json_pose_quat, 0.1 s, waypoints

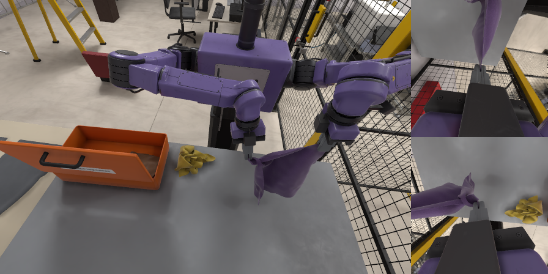R 403 51 1141, 18 22 -96, 18 -97 -19, 2. L 412 239 1247, -6 20 -98, -100 -1 6, 2. Base. Camera 764 -62 1657, -62 -5 -78, -14 99 4
{"right": {"position": [0.403, 0.051, 1.141], "rotation": [0.103, -0.986, -0.081, -0.100], "gripper": 0.002}, "left": {"position": [0.412, 0.239, 1.247], "rotation": [0.049, -0.705, 0.702, 0.090], "gripper": 0.002}, "base": [0.000, 0.000, 0.000]}

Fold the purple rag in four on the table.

{"right": {"position": [0.425, 0.072, 1.123], "rotation": [0.146, -0.971, -0.140, -0.125], "gripper": 0.000}, "left": {"position": [0.437, 0.226, 1.270], "rotation": [0.131, -0.693, 0.694, 0.146], "gripper": 0.000}}
